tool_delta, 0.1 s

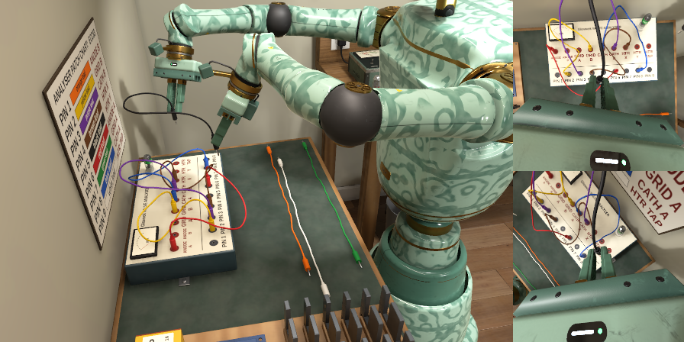R -234 470 983, -17 88 -44, -95 -3 31, 10. L -111 468 819, -49 87 -4, 11 11 99, 10. Base. Camera 699, -3 56 82, 100 6 0

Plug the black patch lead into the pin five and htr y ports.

R490511550499517506490 L491515548498516482490 B500500500
